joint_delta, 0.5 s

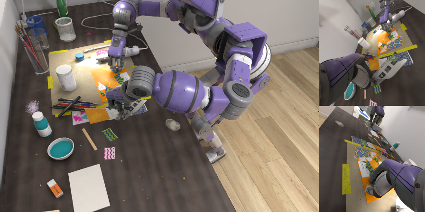R joints 109 60 -58 127 -103 71 -160, 497 -130 16, 0 1 -100, 71 70 1, 16, tips 14 31 124, 21 62 125, 4 63 125, -12 57 122. L joints 135 53 -76 83 109 -74 -43, 622 221 96, 14 5 -99, -34 94 0, 0, tips 15 -36 124, 17 -50 125, 7 -45 63, -10 -43 56. Torso joints 182. Camera 788 844 770, -32 -63 -71, -89 45 0

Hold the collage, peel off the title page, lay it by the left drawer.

R498501498501499499500498t501501500i500499500m500499499r500501500 L490616496458511488440500t500489497i502512496m500500500r500500500 T499
